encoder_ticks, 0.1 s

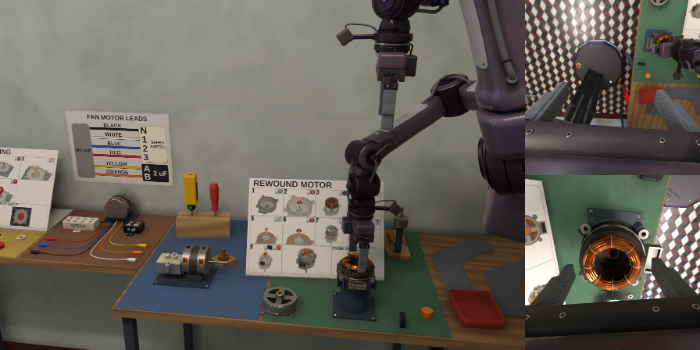R joints 81 37 -112 93 -63 -10 108, 457 -176 959, 1 0 -100, -61 80 -1, 97. L joints 163 16 -116 114 -55 62 -145, 343 21 1396, 0 0 -100, 41 -91 0, 110. Torso joints 922. Base. Camera 20 895 1606, 54 -77 -35, -82 -57 0
2965,2468,776,3106,1334,1940,3278,97,3899,2234,725,3342,1417,2752,394,110,922,0,0,2048

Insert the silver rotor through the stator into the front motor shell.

2993,2496,793,3146,1299,1950,3289,97,3899,2234,725,3342,1417,2752,394,110,922,0,0,2048
